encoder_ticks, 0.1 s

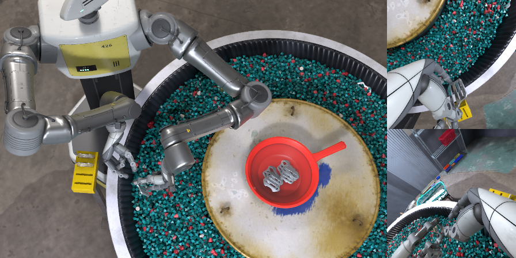R joints 112 26 -95 122 -119 92 46, 515 42 301, 71 50 -49, 28 -85 -45, 9, tips 16 33 134, 17 69 136, 7 47 81, -11 43 71. L joints 60 56 -48 123 92 -83 161, 564 82 269, -6 -85 -52, -5 -52 86, 44, tips 12 -9 134, 17 -91 136, 7 -48 69, -11 -45 62. Torso joints 773. Base. Camera 1008 78 1885, -35 12 -93, 20 98 5
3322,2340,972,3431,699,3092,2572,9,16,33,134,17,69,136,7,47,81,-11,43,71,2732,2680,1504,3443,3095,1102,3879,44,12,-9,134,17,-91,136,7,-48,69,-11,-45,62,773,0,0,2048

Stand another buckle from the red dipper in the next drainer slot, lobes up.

3318,2335,971,3422,697,3092,2575,9,15,32,134,16,69,135,7,47,81,-11,43,71,2731,2681,1505,3443,3096,1102,3878,29,12,-15,134,17,-85,135,6,-48,70,-11,-45,62,773,0,0,2048
